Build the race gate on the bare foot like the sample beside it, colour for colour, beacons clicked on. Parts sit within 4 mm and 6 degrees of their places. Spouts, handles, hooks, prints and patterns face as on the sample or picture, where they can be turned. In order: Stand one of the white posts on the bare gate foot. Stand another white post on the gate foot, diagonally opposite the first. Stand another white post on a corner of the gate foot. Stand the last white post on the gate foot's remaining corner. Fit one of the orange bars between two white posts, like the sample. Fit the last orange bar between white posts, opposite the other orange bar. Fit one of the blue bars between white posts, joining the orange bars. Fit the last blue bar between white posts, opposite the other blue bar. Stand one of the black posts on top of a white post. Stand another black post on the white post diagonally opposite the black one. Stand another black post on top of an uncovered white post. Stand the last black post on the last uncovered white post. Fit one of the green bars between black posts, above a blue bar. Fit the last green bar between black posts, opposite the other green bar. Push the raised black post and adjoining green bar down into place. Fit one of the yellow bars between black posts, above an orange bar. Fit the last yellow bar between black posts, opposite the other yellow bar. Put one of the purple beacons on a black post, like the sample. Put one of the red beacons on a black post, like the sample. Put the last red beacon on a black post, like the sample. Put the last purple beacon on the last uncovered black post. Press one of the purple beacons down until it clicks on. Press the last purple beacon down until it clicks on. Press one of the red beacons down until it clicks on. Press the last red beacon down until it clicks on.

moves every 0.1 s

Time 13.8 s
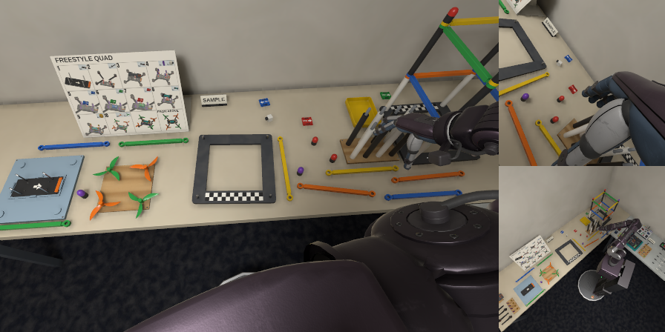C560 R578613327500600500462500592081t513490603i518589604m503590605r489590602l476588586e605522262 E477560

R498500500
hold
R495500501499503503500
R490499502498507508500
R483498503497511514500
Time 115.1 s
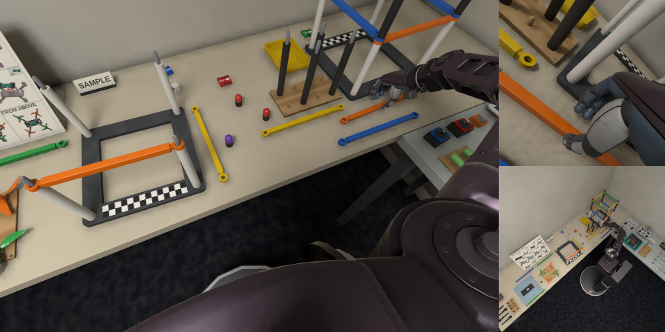C560 R594633380500600500459500591027t513519604i518559605m503559605r489559602l477561592e592557303 E477560

R499513499
R499511499
R499505500
hold
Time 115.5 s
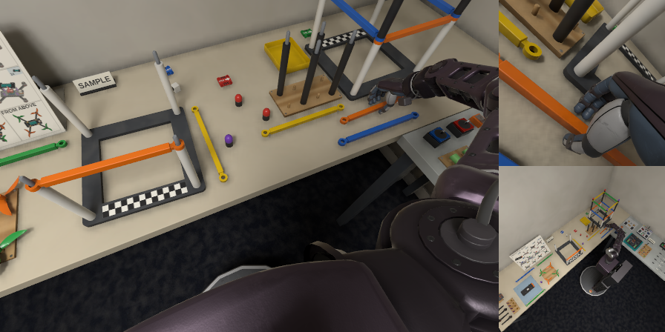C560 R594637380500600500459500591027t513519604i518559605m503559605r489559602l477561592e590561304 E477560

R499499499
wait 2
Rt500505500i500496500m500495500r500496500l500495500
hold
R499498498i500496500m500495500r500496500
Rt500504500i500495500m500495500r500496500l500495500
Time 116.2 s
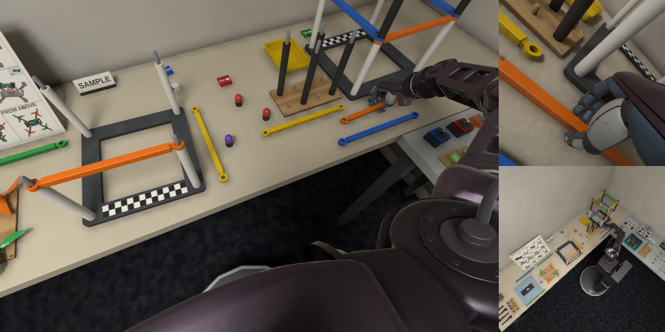C560 R594637380500600500459500591019t513523604i518555605m503555605r489556602l477557592e590560304 E477560

Rt500503500m500495500r500496500l500495500
Rt500503500i500495500m500495500r500496500l500495500
Rt500504500i500495500m500495500r500496500l500494500
Rt500499500i500495500m500499500r500496500l500494500
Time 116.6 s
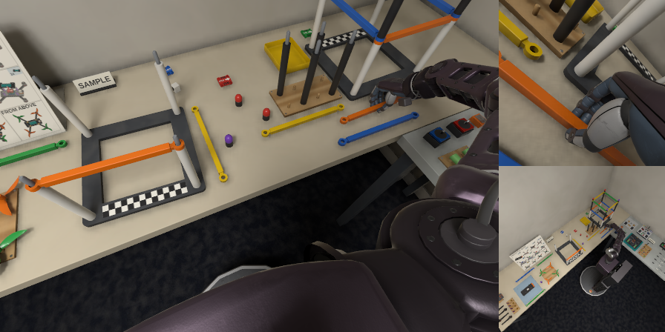C560 R594637380500600500459500591012t513526604i518551605m503550606r489552602l477552592e590560304 E477560

Rr500496500l500494500
Rt500506498i500498499m500498499r500494500l500497500
Rt501513496i500497498m500497498
Rt501518495i499495498m500496498r501498499
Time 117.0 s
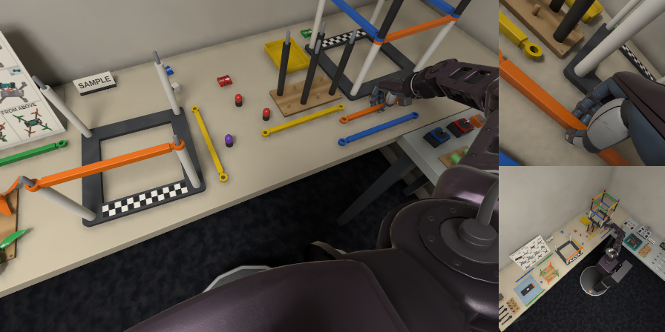C560 R594637380500600500459500591011t513525604i518549605m503549605r489547603l477546592e590560304 E477560

R499495499t501516496i499494498r501498499
R499487499t500514496i499492497r501498499
R499477499t500512496m500496499r500498499
R499469498t499512496
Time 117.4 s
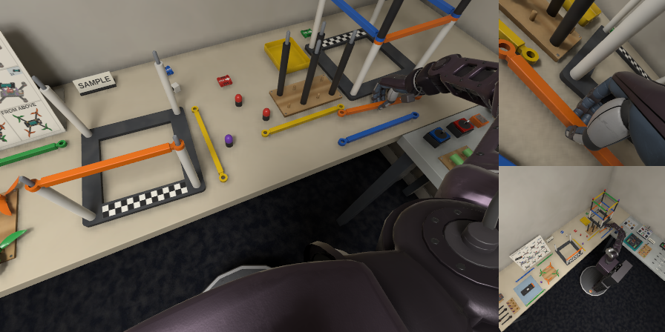C560 R594633380500600500459500591009t514528604i517550605m503549605r490547602l477546592e592558302 E477560

R500459497
R499450497
R498444497
R497440496
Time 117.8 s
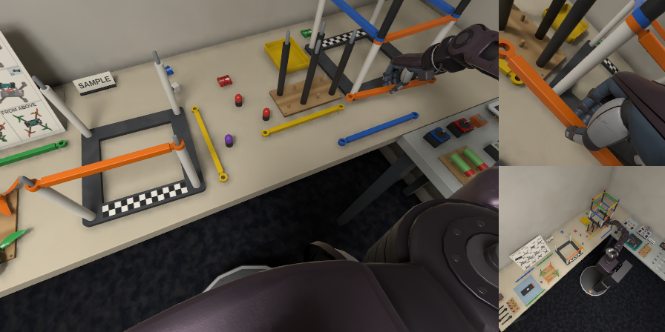C560 R594618379500600500459500591009t514527604i517550605m503548605r489547602l477546592e597551296 E477560

R496439495
R494439495
R491439494
R488440494
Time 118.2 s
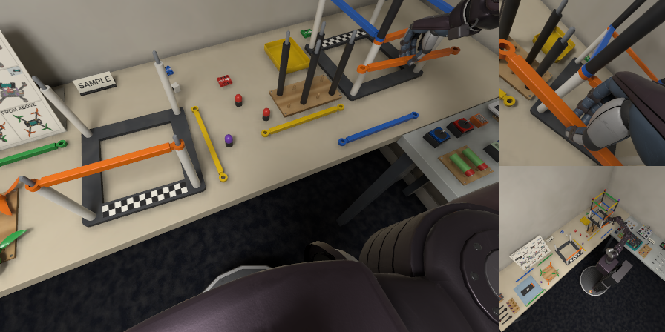C560 R592591377500600501459500591009t514527604i517550605m503548605r489547602l477546592e601547290 E477560

R483442492t498513495r500499500
R476446490
R468456488
R459469486
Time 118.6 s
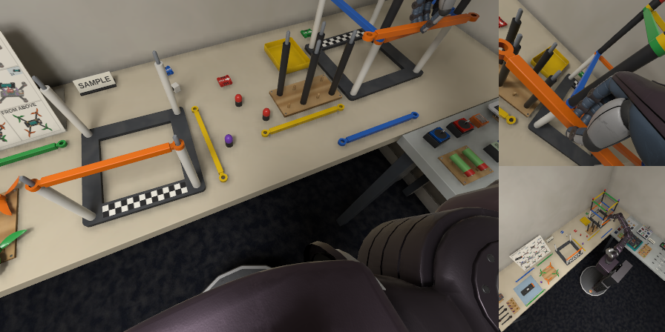C560 R584570374501600501459500591009t513527604i517550605m503548605r489547602l477546592e601545290 E477560

R451481487
R444490488499501500500
R440495491
R438499495500501501500
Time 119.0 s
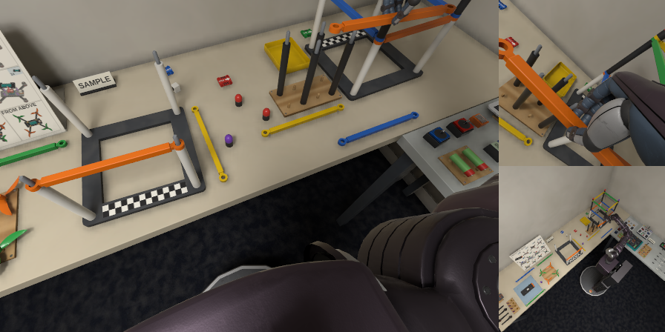C560 R563565369501600500460500592009t513527604i517550605m503549605r489547602l477546592e600544292 E477560

R438502498
R437504500t498512496m501496498r501497499e482492524
R438506501500501500500
R439506502
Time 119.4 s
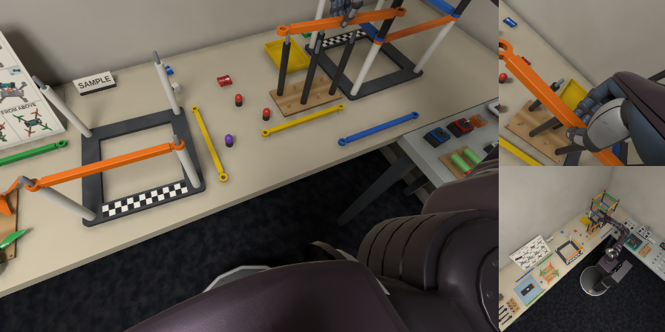C560 R539566370500600500461500592009t513527604i517550605m503548605r489547602l477546592e593541302 E477560

R439508501
R439507501500501501500
R439506499
R438506498e463490527
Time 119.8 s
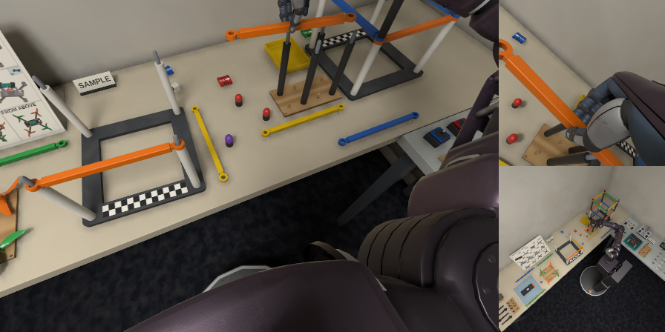C560 R515569370500600500463500593009t513527604i517550605m504548605r490547602l477546592e581539314 E477560

R438505497e460482524
R439504497e456481522
R439505496500501500500e453480519
R439505495e450484517
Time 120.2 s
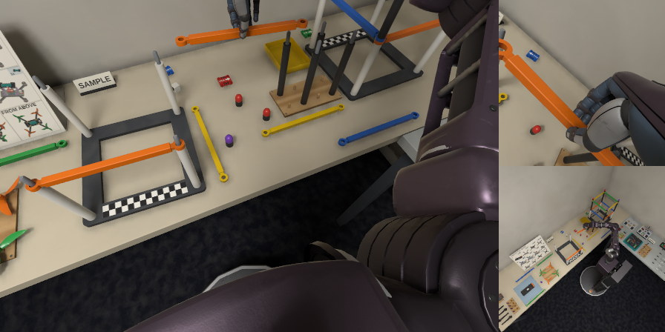C560 R491572370500600500463500593009t513527604i517550605m504548605r490547602l477546592e563532323 E477560

R440504495e450489514
R439504494e446490511
R439504494e444490507
R439503493e443494504
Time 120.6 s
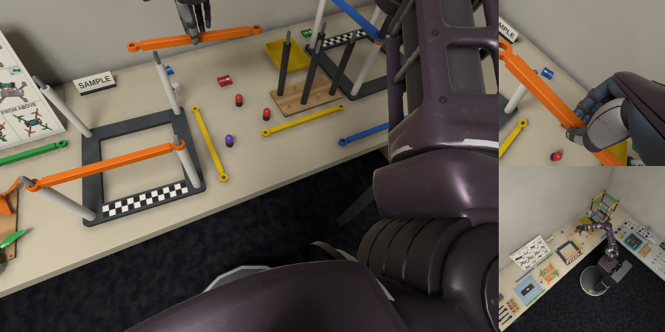C560 R467574368500600500463500593009t513527604i517550605m504548605r490547602l477546592e542527328 E477560

R439503493e442500501
R439503493501501501500e441502497
R439503493
R439503493
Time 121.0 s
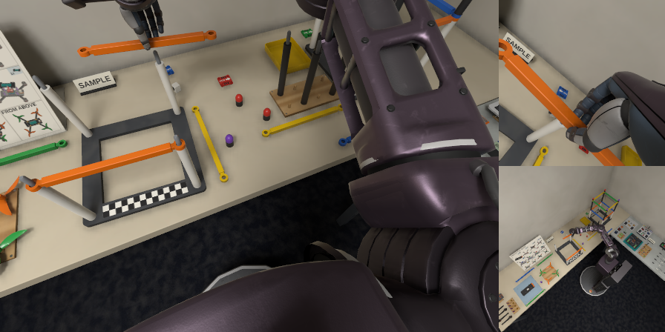C560 R444575366500600500464500593009t513527604i517550605m504548605r490547602l477546592e518528327 E477560

R440503494
R442503495
R449502496
R460501496
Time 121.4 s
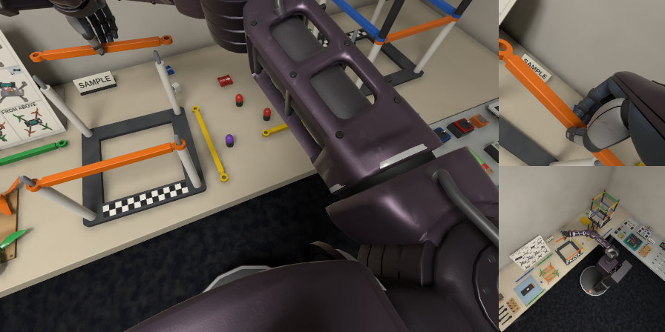C560 R421577365500600500464500593009t513527604i517550605m504548605r490547602l477546592e494533319 E477560

R475500498
R490500499
hold
R501499500i501493498
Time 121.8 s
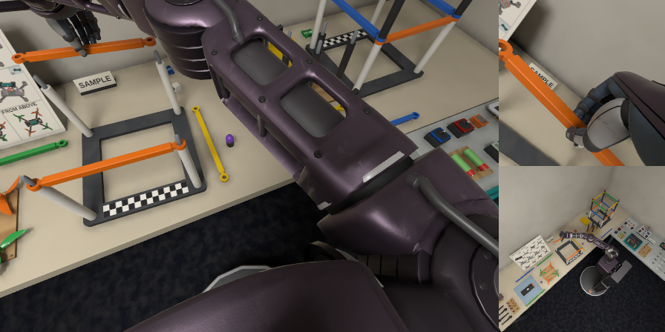C560 R415577364500600500464500593009t513527604i517550605m504548605r490547602l477546592e486536314 E477560

hold
hold
hold
hold
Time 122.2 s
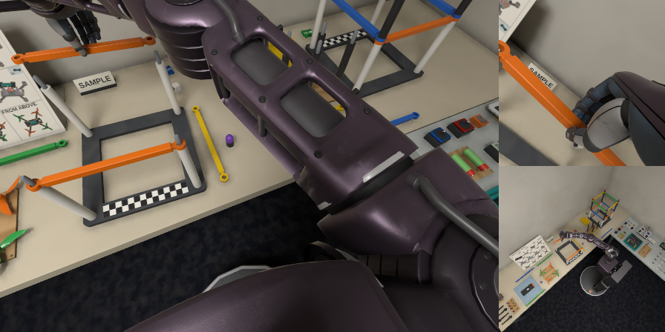C560 R415577365500600500464499593009t513527604i519549605m504548605r490547602l477546592e485536314 E477560

R501500499
R502500499
hold
hold
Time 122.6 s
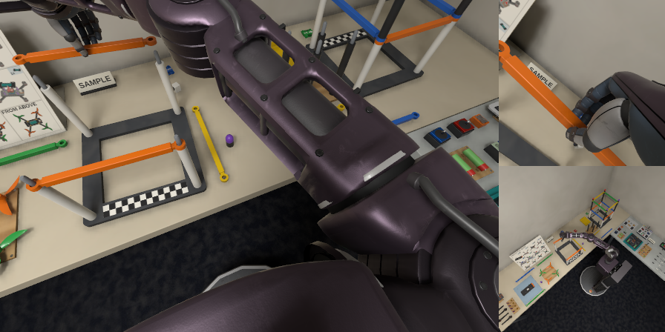C560 R415577365500600500464499593009t513527604i519549605m504548605r490547602l477546592e486536314 E477560

hold
Rt499513496i499494498r500497498l500502500
Ri499495498
hold
hold
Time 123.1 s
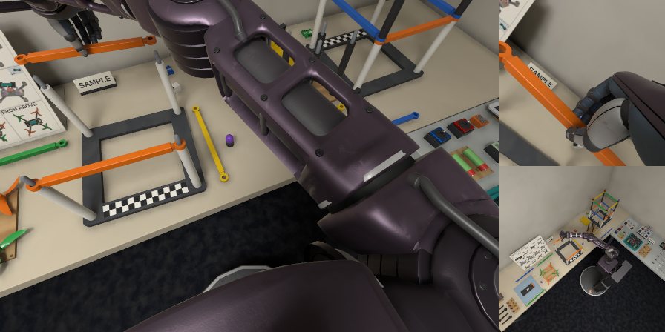C560 R415577365500600500464499593009t513527604i518550605m504548605r489547602l477547592e486536314 E477560

Rl501500499
hold
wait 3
R499506499500498499500
R499513499500496499500
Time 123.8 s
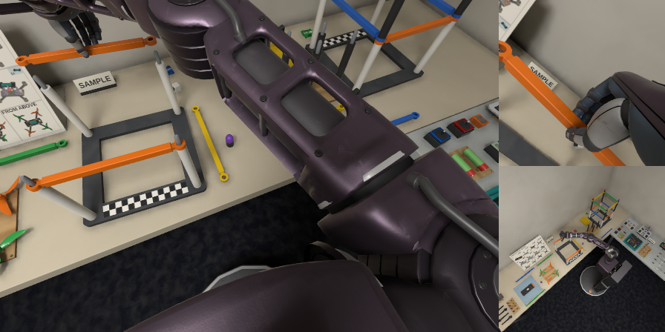C560 R415578365500600500463500593009t513527604i518550605m504548605r489547602l478547591e486536314 E477560

R498517499500494499500
R499515500500494500500
R500509500
R500503499
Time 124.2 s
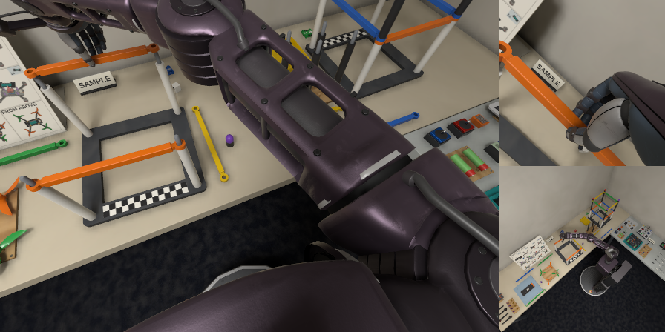C560 R415583365501600500457500590009t513527604i518550605m504548605r489547602l478547591e487540315 E477560

hold
hold
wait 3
R500500499
R500501499500499500500
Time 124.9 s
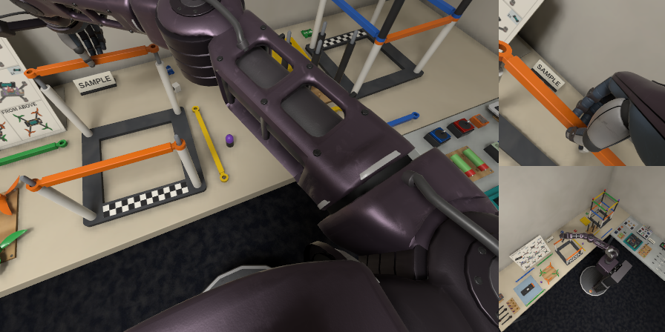C560 R414584365501600500457500590009t513527604i518550605m504548605r489547602l478547591e487540315 E477560

hold
R500501499
hold
R500501499
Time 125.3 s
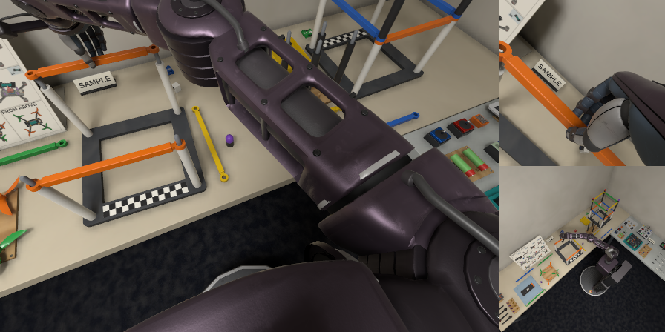C560 R414584365501600500456500590009t513527604i518550605m504548605r489547602l478547591e487540316 E477560

R500501499
R500502499
R500502499
R500503499
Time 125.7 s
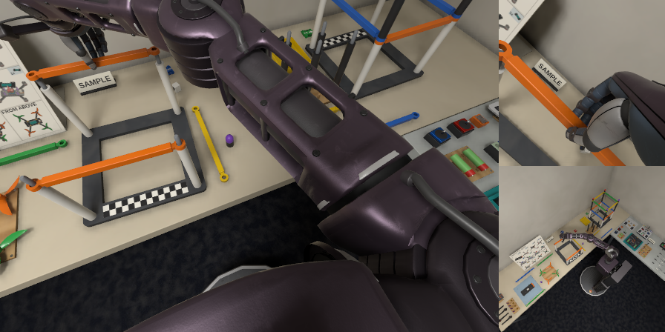C560 R414585365501600500456500590009t513527604i518550605m504548605r489547602l478547591e487541316 E477560

R500504499
R500505499e499509501
R500505499
R500505500
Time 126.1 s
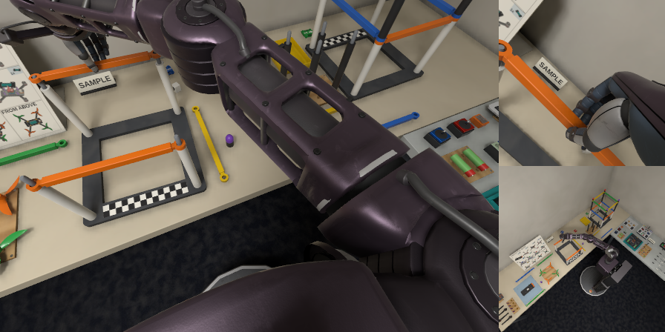C560 R414587365500600500456500590009t513527604i518550605m504548605r489547602l478547591e487543316 E477560

R500505500
R500505499
R500505499
R500504499
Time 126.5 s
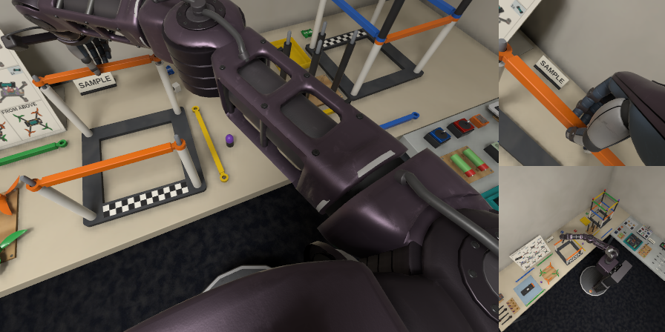C560 R414589365501600500456500590009t513527604i518550605m504548605r489547602l478547591e487544316 E477560

R500504499
R500505499
R500505499
R500505499
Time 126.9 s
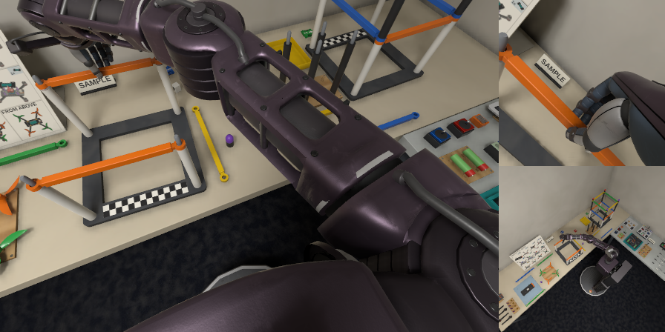C560 R414592365501600500456500590009t513527604i518550605m504548605r489547602l478547591e487546316 E477560

R500505499
hold
R500499499
hold
hold
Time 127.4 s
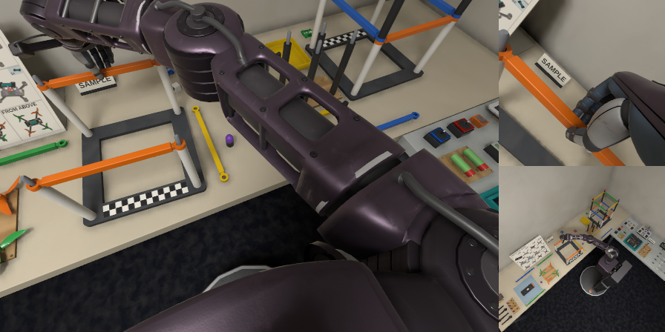C560 R414592366501600500456500590009t513527604i518550605m504548605r489546601l478547591e486546316 E477560

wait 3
Rt499512496l500499500
Rt499506498i500498499m500498499r500499500
R501498499t500499500i500501500m500501500r500501500l500501500
R501497499t500498500i500502500m500503500r500503500l500503500
R500497499t500496500i500504500m500504500r500505500l500506500
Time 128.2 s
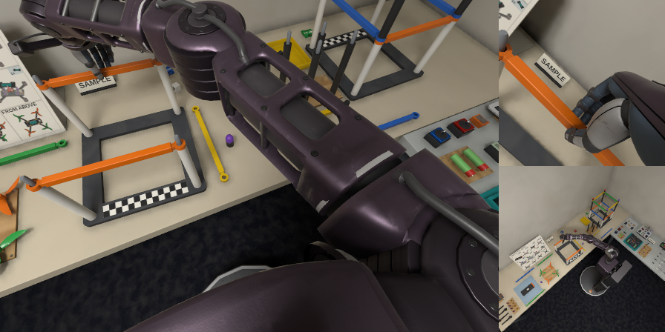C560 R415592365501600500456500590013t513525604i518551605m504550605r489548602l477548591e487546316 E477560

Rt500492500i500509500m500510500r500510500l499510501
R500497498t500493500i500507500r500510500l500509501
R500492498t500497500l500509500
R501485499
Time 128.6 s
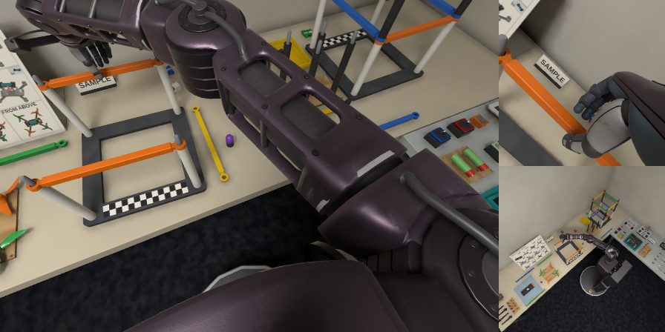C560 R414590365500600500456500590028t513519604i518559605m504559605r489558602l477559592e487545316 E477560

R502478500501501500500
R505473501501503500500r500501501
R510468502500505500500
R515466503500506500500
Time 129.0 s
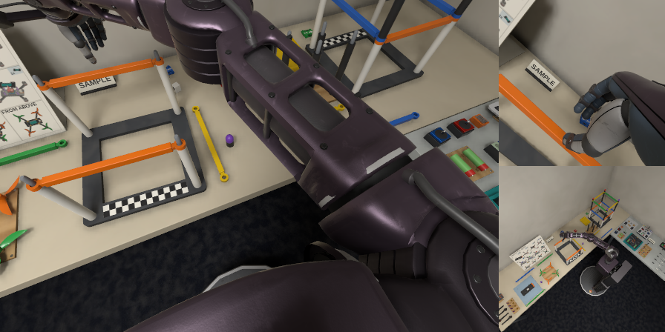C560 R417579366500600500461500592027t513519604i518559605m504559605r489560602l477561591e488540317 E477560

R515469503500506500500
R512475502500505500500
R507486501
R502494500
